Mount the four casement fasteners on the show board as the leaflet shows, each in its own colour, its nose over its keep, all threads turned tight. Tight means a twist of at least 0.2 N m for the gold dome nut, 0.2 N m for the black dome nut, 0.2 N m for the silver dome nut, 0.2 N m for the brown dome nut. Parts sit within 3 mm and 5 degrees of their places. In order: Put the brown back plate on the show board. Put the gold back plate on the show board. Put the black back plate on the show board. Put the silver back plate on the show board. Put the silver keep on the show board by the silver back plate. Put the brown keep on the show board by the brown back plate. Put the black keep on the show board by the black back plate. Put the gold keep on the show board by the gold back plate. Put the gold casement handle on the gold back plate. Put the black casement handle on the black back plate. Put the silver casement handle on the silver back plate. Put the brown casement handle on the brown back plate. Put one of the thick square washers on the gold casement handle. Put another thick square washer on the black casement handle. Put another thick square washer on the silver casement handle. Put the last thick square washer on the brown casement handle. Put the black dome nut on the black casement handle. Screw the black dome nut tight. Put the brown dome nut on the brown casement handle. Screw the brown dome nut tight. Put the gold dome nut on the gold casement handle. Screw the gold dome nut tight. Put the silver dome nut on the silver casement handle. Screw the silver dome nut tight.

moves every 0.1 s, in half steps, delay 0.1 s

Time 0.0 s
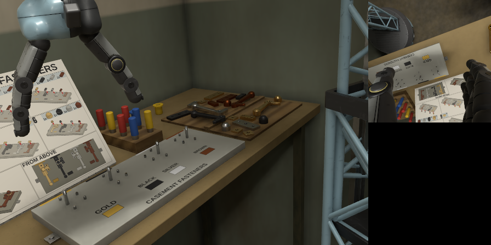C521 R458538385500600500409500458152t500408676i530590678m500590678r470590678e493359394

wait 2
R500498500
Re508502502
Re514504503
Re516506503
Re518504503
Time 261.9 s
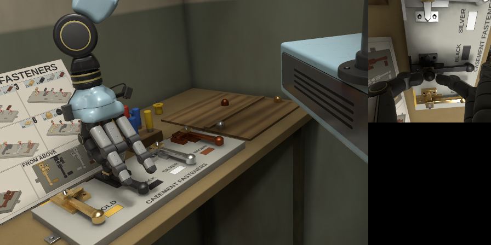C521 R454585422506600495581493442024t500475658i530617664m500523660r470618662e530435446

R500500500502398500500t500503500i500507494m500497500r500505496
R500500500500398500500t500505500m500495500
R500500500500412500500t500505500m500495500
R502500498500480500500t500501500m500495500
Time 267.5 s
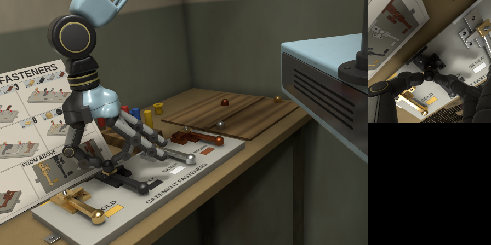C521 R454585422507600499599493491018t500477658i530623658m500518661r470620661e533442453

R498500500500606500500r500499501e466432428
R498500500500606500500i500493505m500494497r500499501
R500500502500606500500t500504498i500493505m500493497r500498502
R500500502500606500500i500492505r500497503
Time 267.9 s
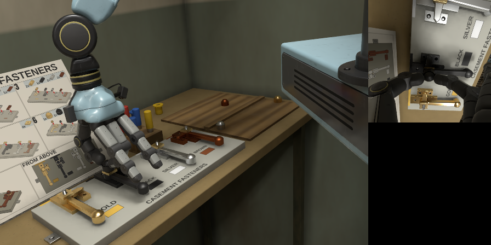C521 R454585422505600495567493426018t500477658i530615664m500519660r470618663e528431442

R500500502500608500500t500503499i500496503m500495498r500498501
R500500502500606500500t500501500i500502499m500499500r500501499
R500500502500592500500t500499500i500505497m500501500
R500500500500522500500i500504497r500505496
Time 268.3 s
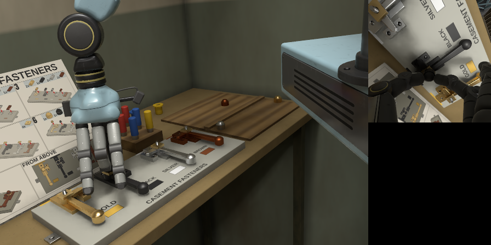C521 R453585422500600493498493400019t500477658i530613667m500519660r470613667e525425433

R502500500500446500500t500498500m500501500
R502500502500402500500t500498500m500502500
R500500500500392500500i500503497m500503500r500506495
R500500498500392500500t500499500i500504497r500507495
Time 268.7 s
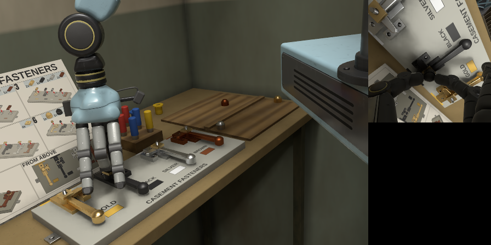C521 R454585423502600493533493406022t500475658i530615664m500521660r470614666e528430440

R500500498500392500500t500501500i500505496r500506495
R500500500500394500500i500506496r500506495
R500500498502396500500i500505496r500505496e514542541
R502500500502400500500t500502501i500504497m500497500r500504496
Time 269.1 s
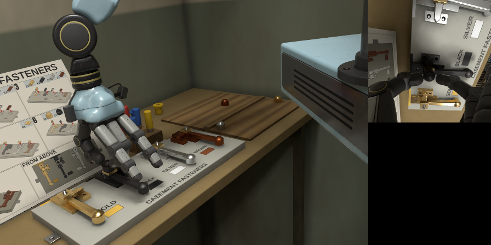C521 R454585422506600497589493455024t500475657i530623659m500523660r470622660e530437448

R502500500500400500500t500505501i500501499m500495500e514536533
R500500498500404500500t500505500m500495500
R500500498500464500500t500499500m500495500
R502500500500540500500t500500499m500497498
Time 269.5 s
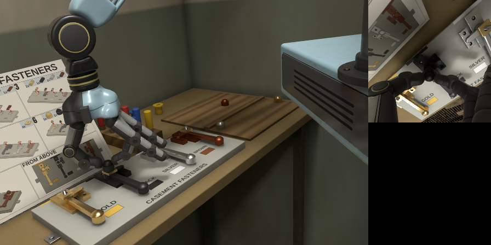C521 R454585422507600501598493521018t500478659i530623659m500520661r470620661e532442453

R502502500500590500500t500502498i500499500m500494497r500502498
R500502500500602500500t500504498i500497502r500500499e471446442
R500500500500604500500i500496503m500493497r500499501e464436426
R498500500500606500500t500505498i500498502m500493497r500499501
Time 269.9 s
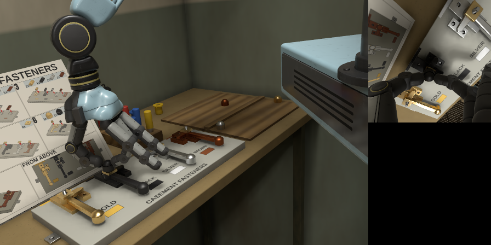C521 R454585422506600497592493463019t500477658i530617664m500519660r470617663e528433443

R500500500500608500500t500506498i500499500m500492496r500499501
R502500502500608500500t500506497i500499500m500491495r500497502
R502500502500610500500t500505498m500492497
R502500502500610500500t500502499i500503498m500497499r500501500
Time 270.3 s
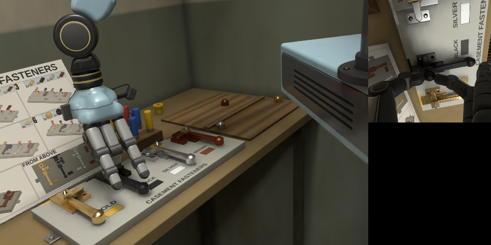C521 R453585422503600494541493409019t500477658i530610669m500519660r470614666e525427435

R502500502500606500500t500499500m500501500r500503498e479470449
R502502500500540500500
R500500500500456500500t500498500m500501500
R502502500500402500500t500498500i500502498m500503500r500501499
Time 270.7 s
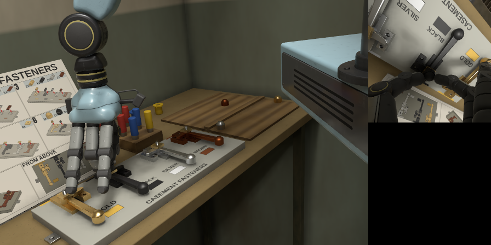C521 R454585422500600493495493400020t500476658i530613667m500520661r470617664e524424432

R500500500500388500500t500498500i500503498r500502499
R500500498500388500500t500499500i500505496r500503497
R500500500500392500500r500506495
R500500500500394500500i500505496r500506495e508526529
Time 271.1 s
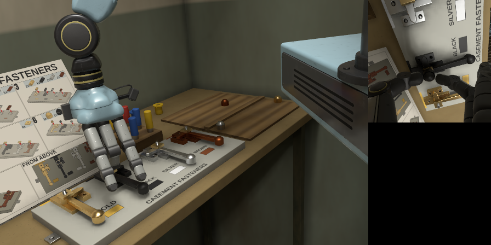C521 R454585422505600495566493425024t500475658i530615666m500522661r470618663e527431441

R500500498500394500500t500501500i500505496r500504496e514534537
R502500498500394500500t500503500i500509492m500497500r500502498e530562568
R502500502500396500500t500505500m500494500e537576578
R500500504500408500500t500505500r500504496e527556556
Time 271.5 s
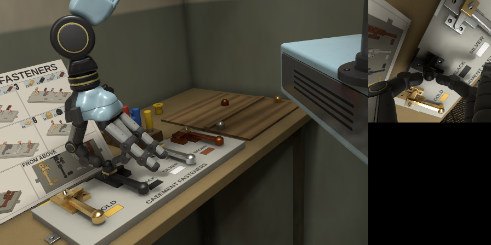C521 R454585422507600499599493491022t500476658i530620661m500521661r470621661e532442453

R500500498502472500500t500499500m500494500
R500502496502548500500t500501499m500497498r500503497
R500502498500594500500t500503497i500501499m500492495r500501499e490470473
R500502498498604500500t500507496i500497503m500489493r500497502e473442442
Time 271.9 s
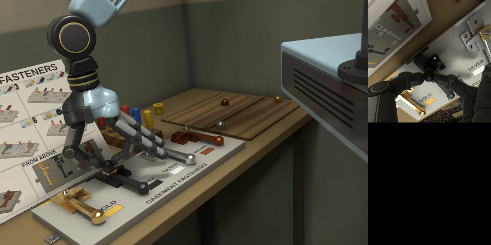C521 R454585422507600500600493496019t500477658i530621661m500519661r470620661e532442453

R500500500500604500500i500493505m500488494r500494505e468434430
R498500500502606500500i500492506r500494505
R500500500500608500500i500492506r500496503
R500500500500608500500i500492505r500496502
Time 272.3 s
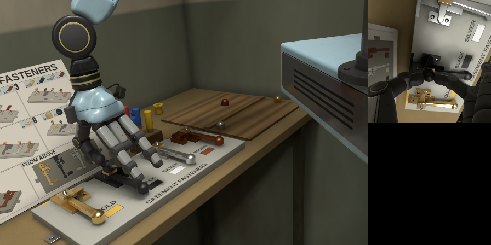C521 R454585422505600495571493430019t500477658i530613667m500519660r470612668e528431442

R500500500500608500500t500505497i500495503m500490495r500498501
R500500500500608500500t500502499i500501499m500496498r500501499
R500500502500606500500t500499500i500506496m500500501r500502499
R500500502500574500500m500501500
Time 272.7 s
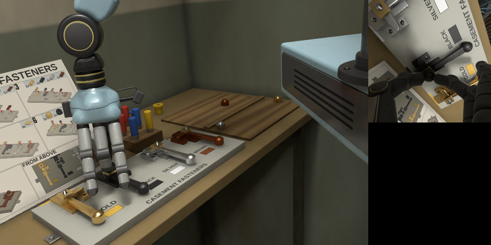C521 R454585422500600493502493400019t500477658i530608670m500519660r470610669e525425433

R500500502500534500500t500498500m500501500r500501499
Rm500502500
R500500500t500498500m500502500
R500500498500496500500t500499500m500502500r500501500
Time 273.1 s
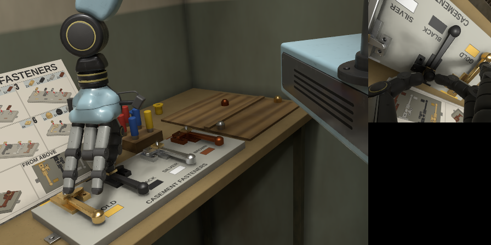C521 R454585423498600493478493403022t500475657i530612667m500521660r470611668e524424431

R500500498500464500500i500503498m500502500r500502499
R500498500500422500500i500507495r500507495
R502498502500396500500t500501501i500509493r500509493e515528543
R502500502500392500500i500508494r500508493
